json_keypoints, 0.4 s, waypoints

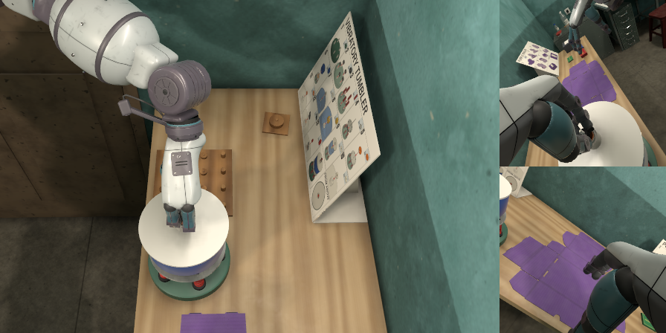R 564 -148 207, 0 -1 -100, 100 0 0, 119, tips 21 -14 152, 30 130 154, 6 130 154. L 697 214 235, 2 -1 -100, -4 100 -1, 6, tips 21 -44 153, 34 -71 155, 9 -69 154. Base. Camera 756 -258 1098, 7 55 -83, 100 -8 3
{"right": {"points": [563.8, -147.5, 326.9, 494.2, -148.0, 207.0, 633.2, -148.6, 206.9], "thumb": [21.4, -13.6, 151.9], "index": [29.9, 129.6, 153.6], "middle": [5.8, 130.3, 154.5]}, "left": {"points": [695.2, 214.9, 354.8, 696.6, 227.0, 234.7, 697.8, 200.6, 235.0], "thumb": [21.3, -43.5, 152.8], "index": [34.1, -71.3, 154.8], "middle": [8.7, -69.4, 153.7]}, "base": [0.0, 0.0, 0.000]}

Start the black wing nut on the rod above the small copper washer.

{"right": {"points": [563.3, -148.5, 327.1, 493.6, -148.5, 207.2, 632.6, -148.7, 207.0], "thumb": [21.2, -13.5, 151.9], "index": [30.0, 129.5, 153.6], "middle": [5.7, 130.2, 154.5]}, "left": {"points": [694.0, 214.3, 356.0, 695.3, 231.7, 235.9, 696.9, 195.9, 236.1], "thumb": [21.3, -37.2, 153.0], "index": [33.8, -78.5, 155.0], "middle": [8.5, -76.5, 153.9]}, "base": [0.2, -0.3, 0.000]}
